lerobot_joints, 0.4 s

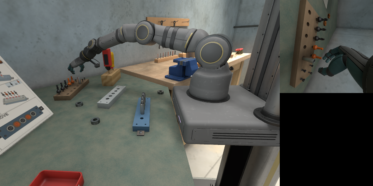R joints 29 69 8 37 25 23 -98, 723 -290 968, 40 -58 -71, 83 56 0, 28, tips 13 19 104, 20 60 106, 5 59 105. Torso joints 579. Base. Camera 262 509 1167, 10 -91 -39, -100 -9 -4
{"j1.pos": 28.9, "j2.pos": 69.1, "j3.pos": 8.3, "j4.pos": 37.1, "j5.pos": 25.0, "j6.pos": 22.7, "j7.pos": -98.4, "grip.pos": 34, "thumb_x.pos": 12.9, "thumb_y.pos": 19.1, "thumb_z.pos": 104.5, "index_x.pos": 20.0, "index_y.pos": 59.6, "index_z.pos": 105.6, "middle_x.pos": 5.3, "middle_y.pos": 59.3, "middle_z.pos": 104.9, "t1.pos": 579.3, "forward.pos": 0.0, "left.pos": 0.0, "turn_left.pos": 0.0}

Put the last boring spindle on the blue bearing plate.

{"j1.pos": 30.4, "j2.pos": 71.6, "j3.pos": 11.6, "j4.pos": 39.1, "j5.pos": 25.6, "j6.pos": 18.8, "j7.pos": -102.5, "grip.pos": 25, "thumb_x.pos": 13.0, "thumb_y.pos": 24.6, "thumb_z.pos": 103.3, "index_x.pos": 20.0, "index_y.pos": 55.0, "index_z.pos": 104.4, "middle_x.pos": 5.2, "middle_y.pos": 57.2, "middle_z.pos": 103.9, "t1.pos": 579.3, "forward.pos": 0.0, "left.pos": 0.0, "turn_left.pos": 0.0}
